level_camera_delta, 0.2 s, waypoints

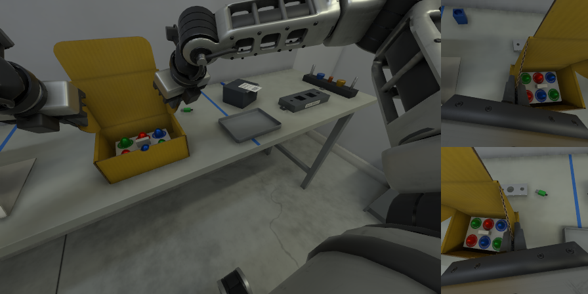R -124 199 401, -44 76 49, 72 -4 70, 2. L -309 191 297, -19 76 63, 97 3 25, 2. Base. Head -28 42. Camera 336, 0 67 74, 100 0 0

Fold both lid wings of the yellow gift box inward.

R493503493503517505498 L509503501506483500498 B500500500
